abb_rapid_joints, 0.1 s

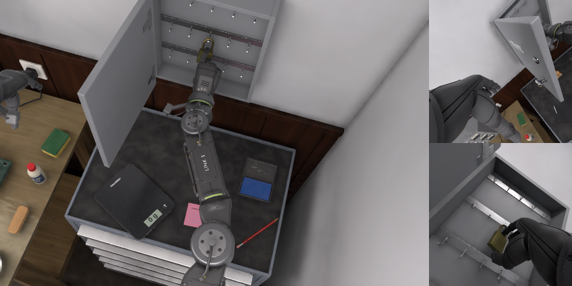R joints 94 10 -96 39 -4 -24 107, 848 -80 429, 83 16 -54, 55 -4 83, 20, tips 13 26 103, 12 80 105, 5 38 54, -9 36 47, -18 35 43. L joints 159 36 -131 84 118 -73 35, 525 220 575, 0 0 -100, -100 0 0, 81, tips 13 10 103, 18 -89 104, 3 -89 105, -11 -90 102, -24 -88 86. Torso joints 924. Camera 170 -210 1351, 45 4 -89, 26 -96 9
T_ROB_R: MoveAbsJ [94.1,9.6,-95.9,38.9,-4.0,-23.6,106.6], vmax, fine, tool0;
T_ROB_R: g_MoveTo 20.4;
T_ROB_R: Set_thumb [13.0,25.7,102.7];
T_ROB_R: Set_index [12.2,80.0,104.7];
T_ROB_R: Set_middle [5.1,37.5,53.8];
T_ROB_R: Set_ring [-8.9,35.6,47.4];
T_ROB_R: Set_little [-18.3,34.8,43.0];
T_ROB_L: MoveAbsJ [158.7,35.8,-131.4,84.2,118.5,-73.2,34.8], vmax, fine, tool0;
T_ROB_L: g_MoveTo 80.6;
T_ROB_L: Set_thumb [12.6,10.3,103.3];
T_ROB_L: Set_index [17.7,-89.0,104.3];
T_ROB_L: Set_middle [3.4,-89.5,105.3];
T_ROB_L: Set_ring [-10.5,-90.1,102.1];
T_ROB_L: Set_little [-23.7,-87.9,85.8];
Set_torso [923.8];

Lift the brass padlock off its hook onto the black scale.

T_ROB_R: MoveAbsJ [90.9,8.9,-91.1,37.2,-20.0,-23.9,116.5], vmax, fine, tool0;
T_ROB_R: g_MoveTo 17.7;
T_ROB_R: Set_thumb [13.0,25.7,103.7];
T_ROB_R: Set_index [12.2,74.6,105.8];
T_ROB_R: Set_middle [5.2,37.5,53.9];
T_ROB_R: Set_ring [-9.1,35.7,47.3];
T_ROB_R: Set_little [-17.9,34.8,43.8];
